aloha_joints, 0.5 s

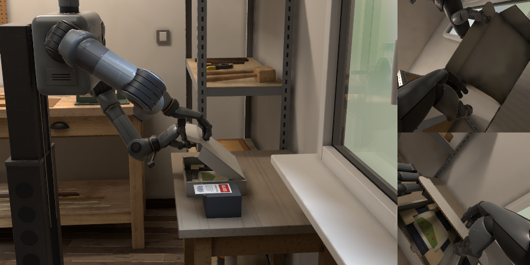R joints 58 42 -99 122 -2 -78 94, 457 20 179, 26 -6 -96, 91 34 23, 47, tips 16 14 124, 26 79 125, 6 76 124, -15 76 121. L joints -6 42 -53 84 -109 -74 126, 450 204 121, 93 26 -27, -34 26 -90, 26, tips 17 -26 124, 25 -68 125, 6 -68 125, -15 -69 121. Torso joints 809. Base. Camera 446 -1736 699, 1 96 -27, 100 -1 0
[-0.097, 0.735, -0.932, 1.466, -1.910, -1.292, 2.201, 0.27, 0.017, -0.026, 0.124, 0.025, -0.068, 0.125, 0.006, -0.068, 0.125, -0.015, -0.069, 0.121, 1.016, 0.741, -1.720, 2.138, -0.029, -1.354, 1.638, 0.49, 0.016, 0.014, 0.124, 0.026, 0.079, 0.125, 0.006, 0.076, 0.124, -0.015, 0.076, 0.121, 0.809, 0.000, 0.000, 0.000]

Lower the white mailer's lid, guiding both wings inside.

[-0.097, 0.735, -0.932, 1.465, -1.910, -1.291, 2.200, 0.28, 0.017, -0.025, 0.124, 0.026, -0.068, 0.125, 0.006, -0.068, 0.125, -0.014, -0.068, 0.121, 1.017, 0.736, -1.719, 2.135, -0.020, -1.352, 1.638, 0.19, 0.018, 0.032, 0.121, 0.025, 0.066, 0.123, 0.006, 0.071, 0.123, -0.015, 0.071, 0.121, 0.809, 0.000, 0.000, 0.001]
